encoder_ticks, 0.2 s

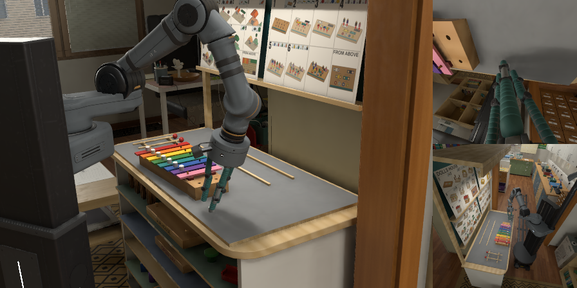R joints 34 54 48 113 -7 46 -111, 214 -332 46, 4 35 -94, 12 -93 -34, 28. Torso joints 766. Base. Camera -839 -883 586, 85 43 -31, 44 -90 -4
2437,2662,2590,3332,1965,2575,785,28,766,0,0,2048

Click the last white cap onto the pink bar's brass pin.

2361,2738,2533,3427,1988,2416,801,28,766,0,0,2048
